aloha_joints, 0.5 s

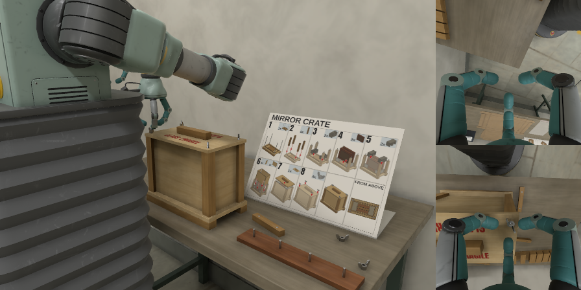R joints 73 -4 -75 103 -155 136 169, 363 111 1046, -1 3 -100, 47 88 2, 37, tips 0 -26 133, 23 13 132, -23 13 133. L joints 123 73 -113 111 -118 117 -134, 404 420 1158, 0 0 -100, -66 -75 0, 37, tips 0 27 133, 23 -13 132, -23 -13 132. Torso joints 477. Base. Camera -227 -738 1261, 70 67 -26, 69 -72 -1
[2.147, 1.269, -1.965, 1.929, -2.051, 2.046, -2.339, 0.26, 0.000, 0.027, 0.133, 0.023, -0.013, 0.132, -0.023, -0.013, 0.132, 1.268, -0.061, -1.312, 1.804, -2.708, 2.378, 2.951, 0.26, 0.000, -0.026, 0.133, 0.023, 0.013, 0.132, -0.023, 0.013, 0.133, 0.477, 0.000, 0.000, 0.000]

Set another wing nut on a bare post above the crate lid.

[2.147, 1.269, -1.965, 1.930, -2.051, 2.046, -2.339, 0.26, 0.000, 0.028, 0.133, 0.023, -0.013, 0.132, -0.023, -0.013, 0.132, 1.350, 0.248, -1.264, 1.968, -2.563, 2.371, 2.731, 0.26, 0.000, -0.026, 0.133, 0.023, 0.013, 0.133, -0.023, 0.013, 0.132, 0.477, 0.000, 0.000, 0.000]
